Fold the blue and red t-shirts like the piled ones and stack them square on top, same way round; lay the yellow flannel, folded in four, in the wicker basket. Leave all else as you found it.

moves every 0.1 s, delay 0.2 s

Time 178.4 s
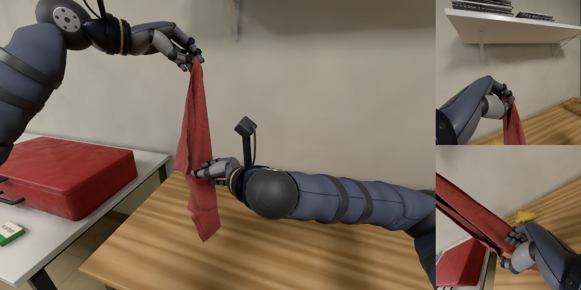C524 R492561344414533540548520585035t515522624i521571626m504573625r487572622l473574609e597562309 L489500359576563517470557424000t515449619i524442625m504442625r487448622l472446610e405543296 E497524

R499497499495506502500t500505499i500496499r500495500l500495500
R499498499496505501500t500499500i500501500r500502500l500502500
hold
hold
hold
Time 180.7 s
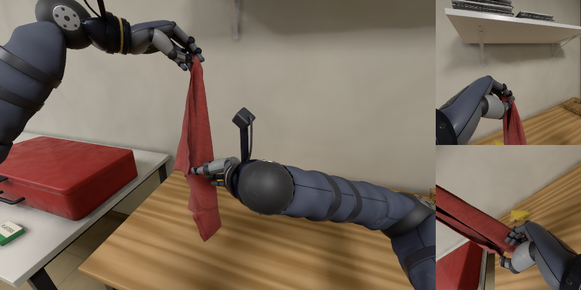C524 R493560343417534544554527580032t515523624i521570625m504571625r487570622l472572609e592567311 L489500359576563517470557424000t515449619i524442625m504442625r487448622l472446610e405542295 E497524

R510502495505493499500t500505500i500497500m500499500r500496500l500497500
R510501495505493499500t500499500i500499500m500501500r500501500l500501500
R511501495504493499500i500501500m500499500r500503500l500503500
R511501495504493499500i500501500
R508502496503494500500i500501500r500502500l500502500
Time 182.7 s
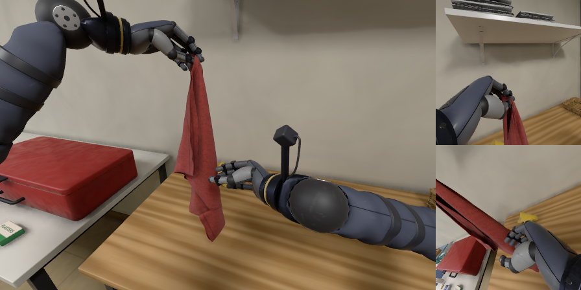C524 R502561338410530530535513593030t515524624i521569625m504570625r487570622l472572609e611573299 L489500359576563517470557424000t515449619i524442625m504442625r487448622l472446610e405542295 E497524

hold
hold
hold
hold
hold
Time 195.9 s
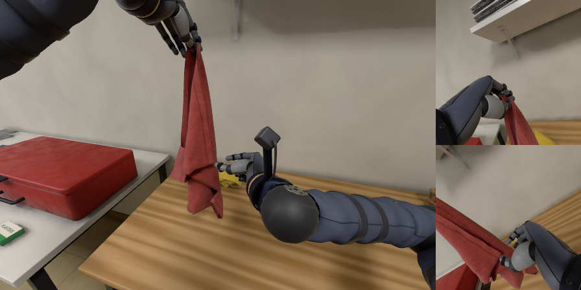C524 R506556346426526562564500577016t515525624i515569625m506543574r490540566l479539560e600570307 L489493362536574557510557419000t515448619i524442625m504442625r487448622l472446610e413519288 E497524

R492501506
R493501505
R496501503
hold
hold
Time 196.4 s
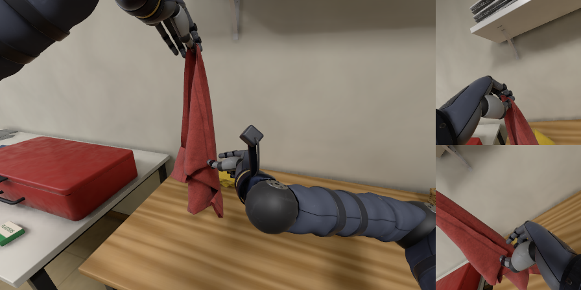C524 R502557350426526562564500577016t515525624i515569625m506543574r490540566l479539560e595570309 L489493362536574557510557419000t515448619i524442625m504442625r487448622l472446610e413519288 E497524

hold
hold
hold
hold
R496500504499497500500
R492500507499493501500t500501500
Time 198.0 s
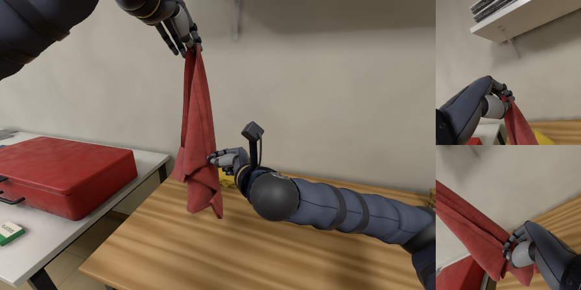C524 R498557352418526551553501585000t517543621i519552622m506543569r490540561l479539555e598572308 L489493362536574557510557419000t515448619i524442625m504442625r487448622l472446610e413519288 E497524

Rt505528484i505472483m500500497l500501498
Rt505529484m500500497r500501498l500500498
Ri506471482m500501498l500501498
Rt505530483m500501498r500501499
Rt506530483r499501499l500501499
Ri507470481m500501499
Ri507469481r499501499
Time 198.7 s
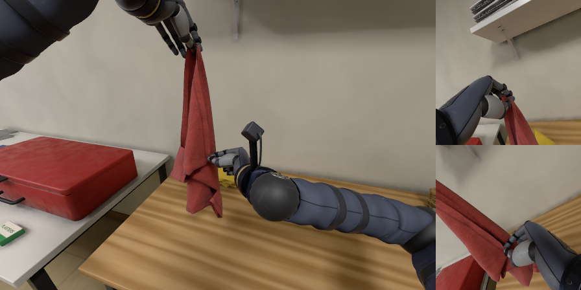C524 R498557352418526551553501585000t514544621i517553623m506544563r491541557l479541551e598572308 L489493362536574557510557419000t515448619i524442625m504442625r487448622l472446610e413519288 E497524

Rr500501499
Rr500502499
Rt506531482
Ri507469480
hold
hold
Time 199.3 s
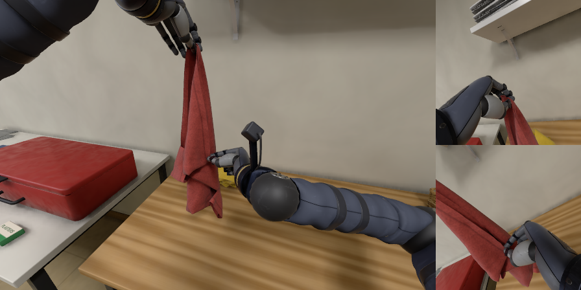C524 R498557352418526551553501585000t514544621i517553623m506545563r490543556l478541551e598572308 L489493362536574557510557419000t515448619i524442625m504442625r487448622l472446610e413519288 E497524

R504499500501499497500 L497499499
R509497500502497494500 L493499498500501500500
R514494500503495492500e519489489 L489500497499502500500
R517492500504495490500e523484486 L487500497499503500500
R518490501504494488500i507468480e522486485 L486500497499502499500
R517488501504494488500e521486485 L486500497499502499500
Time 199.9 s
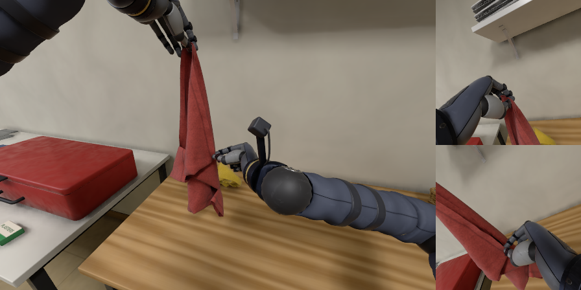C524 R502555352418531548549493587000t514545621i517553623m506545563r490543556l478541551e603568305 L486493361537575555508556418000t515448619i524442625m504442625r487448622l472446610e411519288 E497524

R517487502504494489500 L485501497499502500500
R517486503504494489500t507532482 L485501497499503501500
R517484503504494488500i507468479 L484502497499503500500
R517480503504495488500 L483503498499502500500
R517476504504495489500t507532481i507467479 L482504497499502500500
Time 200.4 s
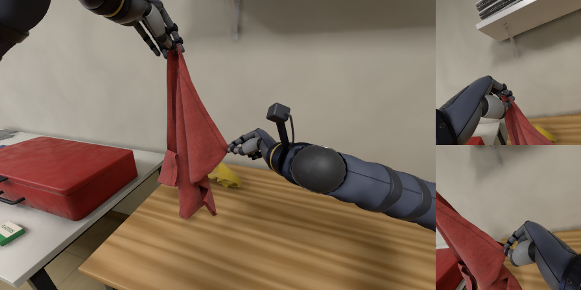C524 R512550353422545543536477590000t513545621i517553624m506545563r490543556l478541551e614562297 L478494359539576552504555417000t515448619i524442625m503442625r487448622l472446610e405523286 E497524

R516475504504494489500 L483505497498502500500
R515473504504494489500 L484506497498502500500
R514473504504494489500i507466478 L485506498499502500500
R511473505504495489500 L487507497499503500500
R509473505504495488500e499482497 L489508497499503500500
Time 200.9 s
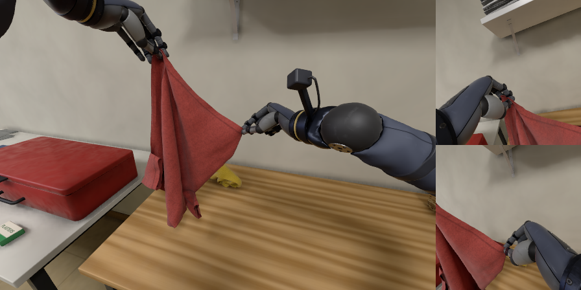C524 R520537355428558539520464591000t513545622i517553624m506545563r490543556l478541551e619554292 L469497358541577549501553415000t515448619i524442625m503442625r487448622l472446610e398527283 E497524

R507473504504494488500 L491508497499502500500
R506472503504494489500 L493509497499502500500
R506472503504494489500 L494510498499503500500
R505472504504494488500 L494512498499503500500e491507495
R504472504504495488500 L494513498499502500500e491507494
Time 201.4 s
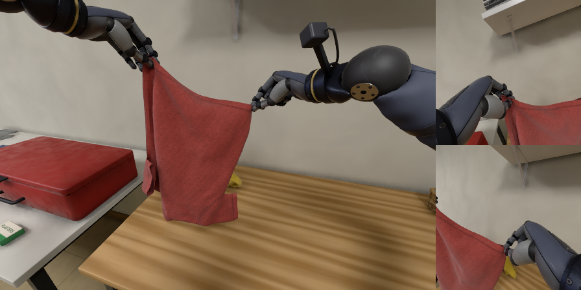C524 R525522357438569536502455589000t513545622i517552624m506545563r490543556l478541551e618545291 L464501356544577546497552415000t515448619i524442625m503442625r487448622l472446610e393532281 E497524

R502472502504495489500 L495513498499502500500
R502477501503495491500 L497511498499502500500
R501484501502497494500 L499507499
R501492501502499497500 L500503500499501500500
hold
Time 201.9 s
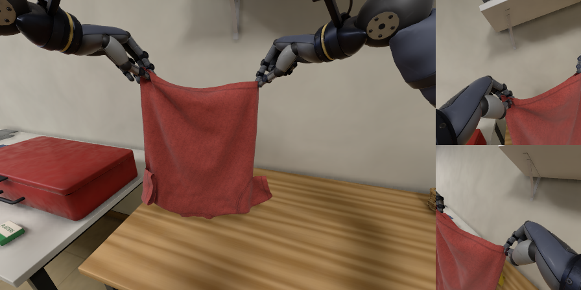C524 R527509359448578535484450585000t513545622i517553624m506545563r490543556l478541551e612536293 L462507355546578543494551414000t515448619i524442625m503442625r487448622l472446610e389536279 E497524

R500500500500500500500
hold
hold
hold
hold
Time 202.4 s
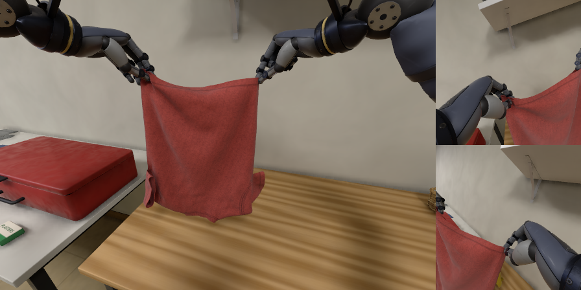C524 R527508359450579536483450585000t513545622i517553624m506545563r490543556l478541551e611535293 L462508355546578542494550414000t515448619i524442625m503442625r487448622l472446610e388536279 E497524

hold
hold
hold
hold
hold
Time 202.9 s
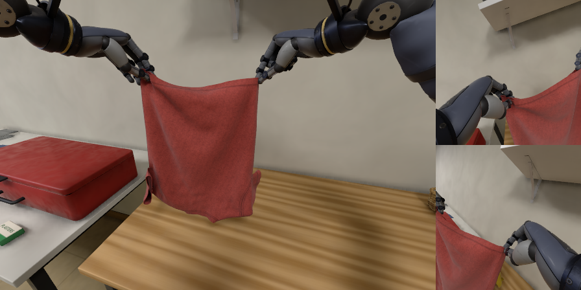C524 R527508359450578536483450585000t513545622i517553624m506545563r490543556l478541551e611535293 L462508355546578542494550414000t515448619i524442625m503442625r487448622l472446610e388536279 E497524

hold
hold
hold
hold
hold
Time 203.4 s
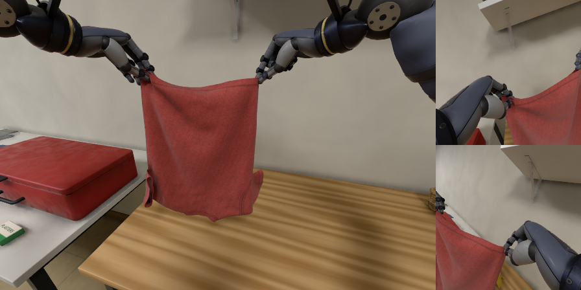C524 R527508359450578536483450585000t513545622i517553624m506545563r490543556l478541551e611535293 L462508355546578542494550414000t515448619i524442625m503442625r487448622l472446610e388536279 E497524

hold
hold
hold
hold
hold
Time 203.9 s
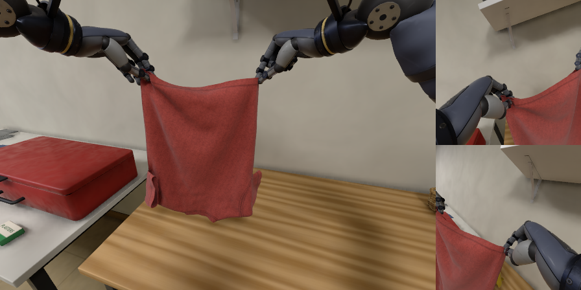C524 R527508359450578536483450585000t513545622i517553624m506545563r490543556l478541551e611535293 L462508355546578542494550414000t515448619i524442625m503442625r487448622l472446610e388536279 E497524

hold
hold
hold
hold
hold
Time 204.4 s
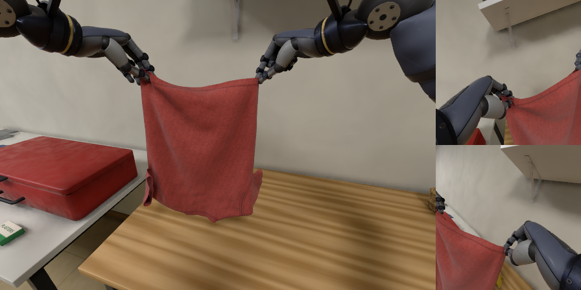C524 R527508359450578536483450585000t513545622i517553624m506545563r490543556l478541551e611535293 L462508355546578542494550414000t515448619i524442625m503442625r487448622l472446610e388536279 E497524

hold
hold
hold
hold
hold
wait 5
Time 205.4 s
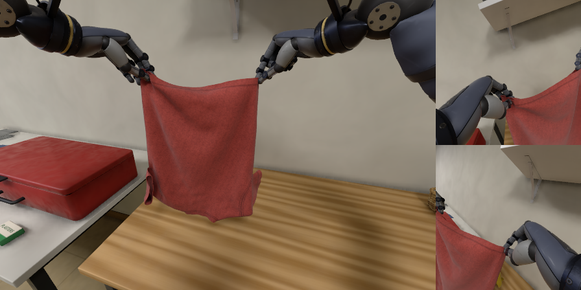C524 R527508359450578536483450585000t513545622i517553624m506545563r490543556l478541551e611535293 L462508355546578542494550414000t515448619i524442625m503442625r487448622l472446610e388536279 E497524

hold
hold
hold
hold
hold
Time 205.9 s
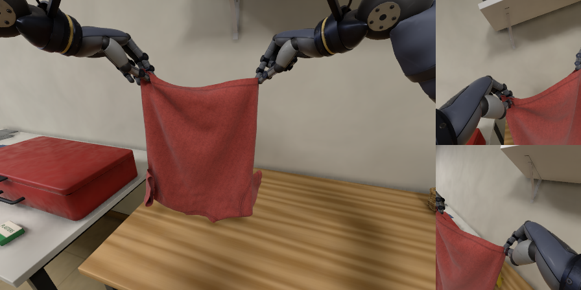C524 R527508359450578536483450585000t513545622i517553624m506545563r490543556l478541551e611535293 L462508355546578542494550414000t515448619i524442625m503442625r487448622l472446610e388536279 E497524

hold
hold
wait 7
R501502494499500499500 L500502494499499501500
R502504488498500499500 L500504488498499501500
R502505481497500498500e507497492 L500506481497499501500
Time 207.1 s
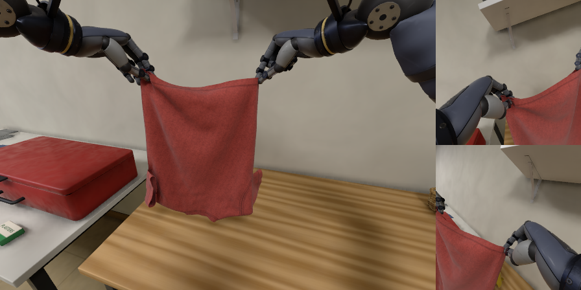C524 R527508359450579536483450585000t513545622i517553624m506545563r490543556l478541551e611535293 L462508355546578542494550414000t515448619i524442625m503442625r487448622l472446610e388536279 E497524

R503507477496501498500 L500507477496500502500
R502508475496501498500 L500508475496500503500
R503508476495500498500 L501508475495499502500
R503508477495500497500 L501508476495499502500
R502508477495500497500 L501507477495499502500
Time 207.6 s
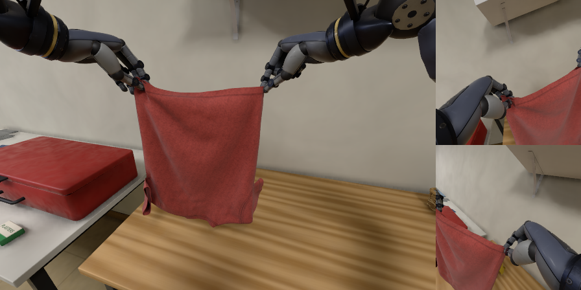C524 R529512348453582532482456588000t513545622i517553624m506545563r490543556l478541551e615535290 L462512344543582538493544411000t515448619i524442625m503442625r487448622l472446610e385536276 E497524

R502506481496501498500 L500506481496500502500
R501504487 L499504486
R501502494499500499500 L500502493499500501500
R500501498
hold
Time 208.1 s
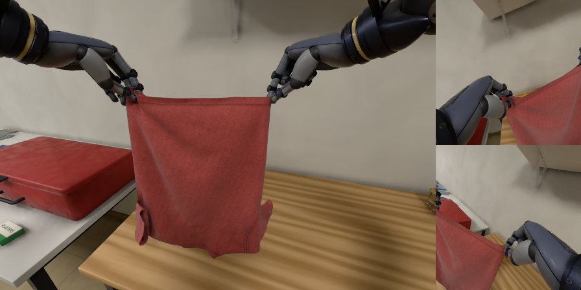C524 R530516338456586527482462591000t513545622i517553624m506545563r490543556l478541551e617534287 L462515334540585533493539408000t515448619i524442625m503442625r487448622l472446610e383536272 E497524

L500500501499500500500
hold
hold
hold
hold
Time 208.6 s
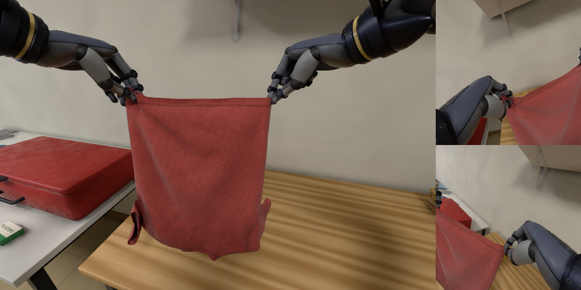C524 R530516338456586526481463591000t513545622i517553624m506545563r490543556l478541551e617534287 L462516334540586532493537408000t515448619i524442625m503442625r487448622l472446610e383536272 E497524

B496500496
B486500486
B473501472
R503497494 L502498494 B462501460
L504497493e499498498 B452502450
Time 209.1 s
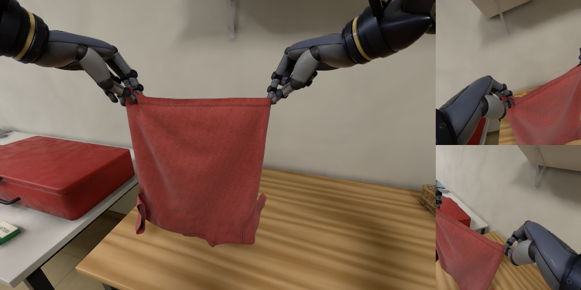C525 R530516338456586526481463591000t513545622i517553624m506545563r490543556l478541551e617534288 L462516334540586531493537407000t515448619i524442625m503442625r487448622l472446610e383535271 E497524

Le499497497 B444503442
B438504436
L499499499 B436504436
R500499498 B436504436
Rt507532481 B439503439
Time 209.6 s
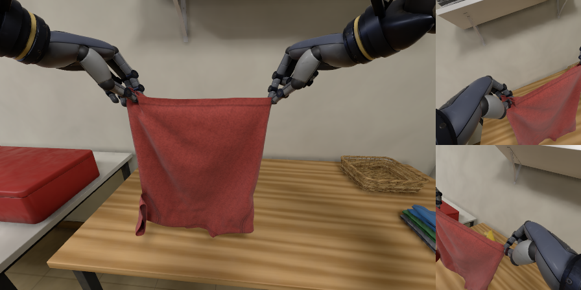C524 R530516338456586526481463591000t513545622i517553624m506545563r490543556l478541551e615534293 L463516334540586532493537407000t515448619i524443625m503442625r487448622l472446610e381535272 E497524

B444503444
B452502451
R498501502 B462502461
R498501503 L498501502 B474501474
R498501504499500500500 B486501487
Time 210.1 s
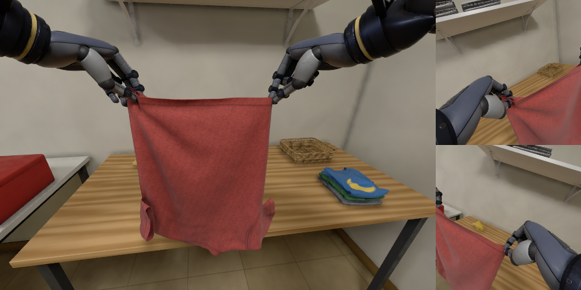C524 R530515338456586527481462591000t513545622i517553624m506545563r490543556l478541551e616534291 L462515334540586532493538408000t515448619i524443625m503442625r487448622l472446610e382535273 E497524

R497501505 L497501503
hold
R499501502 L499501502
hold
hold
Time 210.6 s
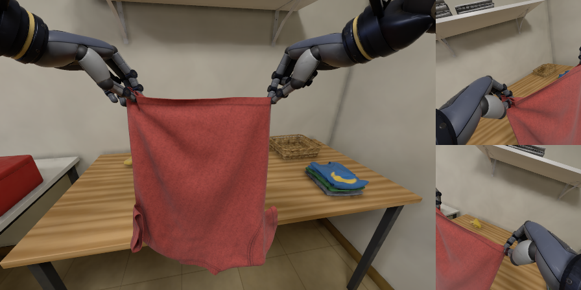C524 R530516338456586526481463591000t513545622i517553624m506545563r490543556l478541551e618534286 L462516334540586532493537407000t515448619i524443625m503442625r487448622l472446610e383535271 E497524

hold
hold
B500500500
hold
hold
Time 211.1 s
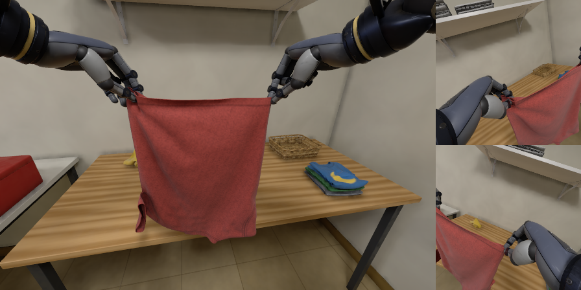C524 R530516338456586526481463591000t513545622i517553624m506545563r490543556l478541551e617534287 L462516334540586532493537407000t515448619i524443625m503442625r487448622l472446610e383535271 E497524

E501505
E504526
E508554
E511576
E511576
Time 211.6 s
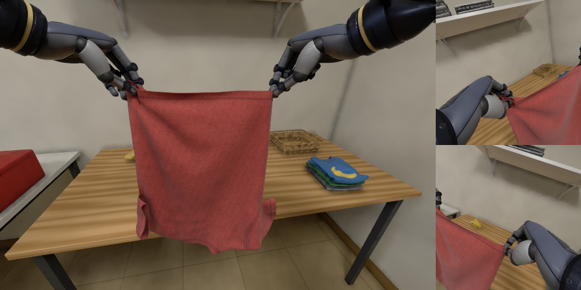C527 R531514338456586526482463591000t513545622i517553624m506545563r490543556l478541551e618533286 L463515334540586532492537408000t515448619i524443625m503442625r487448622l472446610e384534273 E497527

E507554
hold
hold
hold
hold
